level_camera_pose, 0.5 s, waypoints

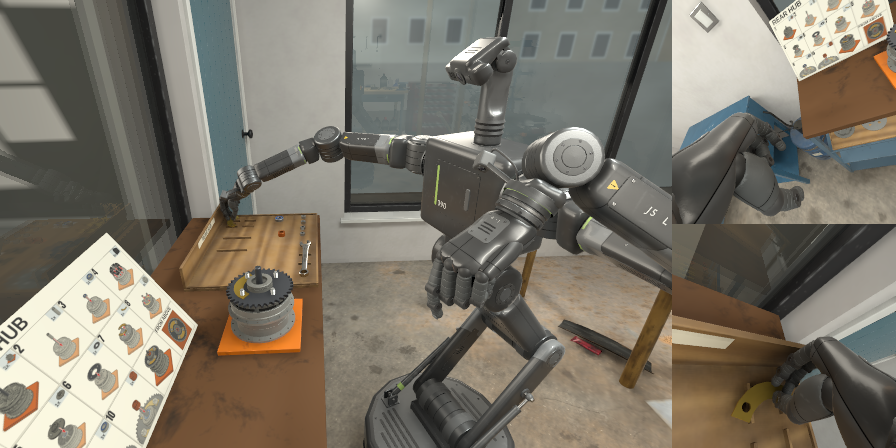R -405 580 1288, -5 98 17, -84 -13 53, 0, tips 14 38 123, 24 56 126, 5 50 123, -10 42 56, -22 41 51. L 167 316 409, 0 100 1, 93 0 38, 33, tips 15 -14 124, 15 -80 125, 6 -43 74, -10 -40 66, -21 -39 60. Base. Camera 617, 0 43 90, 100 0 0
R399645572495598517416487553000t500500500i500500500m500500500r500500500l500500500 L542579352500600501593500538033t500500500i500500500m500500500r500500500l500500500 B500500500

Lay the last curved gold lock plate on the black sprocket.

R403630559493598516410487541000t501506498i499493498m501501500r499502499l500501499 Lt499500500
